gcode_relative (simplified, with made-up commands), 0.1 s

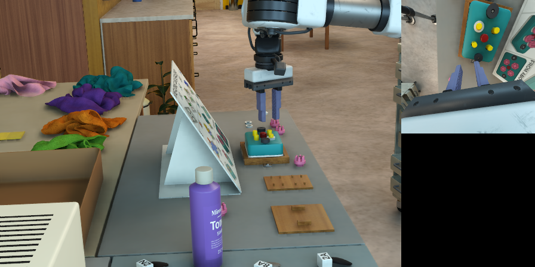R 486 -348 81, 0 0 -100, 98 19 0, 28. Base. Camera 1008 1080 497, -23 -93 -29, -97 25 -4

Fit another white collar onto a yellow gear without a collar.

G91 G1 X-8.1 Y-26.2 Z-3.6 A0.1 B0.0 C4.4 S31.3
